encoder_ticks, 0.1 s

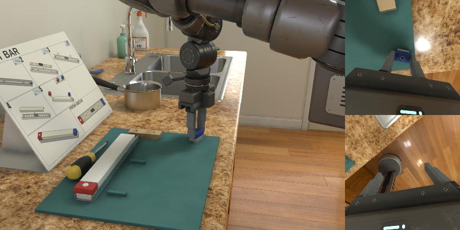R joints -20 137 38 119 -73 41 150, 409 -376 312, 0 0 -100, 0 -100 0, 110. L joints 102 6 -114 110 -65 4 11, 442 59 36, 0 0 -100, -2 -100 0, 39. Torso joints 778. Camera -13 859 427, 52 -78 -35, -83 -55 0
1816,3604,2478,3402,1222,2513,3750,110,3214,2119,749,3301,1313,2094,2172,39,778

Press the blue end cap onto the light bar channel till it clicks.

1816,3604,2479,3402,1222,2513,3750,110,3214,2120,749,3303,1313,2093,2172,29,778
